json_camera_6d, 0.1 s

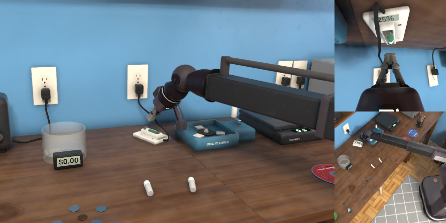R -48 17 1066, -49 54 68, -73 17 -66, 0. Camera 394, 4 -96 -29
{"arm": {"position": [-0.048, 0.017, 1.066], "rotation": [0.472, 0.824, -0.314, -0.733, 0.168, -0.660], "gripper": 0.000}}

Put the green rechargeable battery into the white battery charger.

{"arm": {"position": [-0.048, -0.009, 1.058], "rotation": [0.475, 0.821, -0.318, -0.733, 0.168, -0.660], "gripper": 0.000}}
